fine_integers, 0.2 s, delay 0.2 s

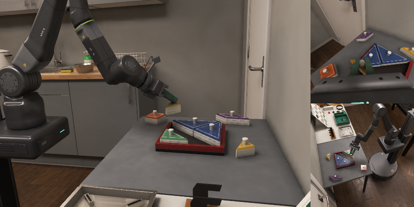R 631 89 147, 63 51 -59, 63 -77 0, 17. Base. Camera 770 -895 387, -20 95 -25, 98 19 -5
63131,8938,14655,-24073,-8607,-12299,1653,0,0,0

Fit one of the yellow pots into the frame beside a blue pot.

63148,8790,11321,-23782,-9015,-12133,0,-10,-5,0
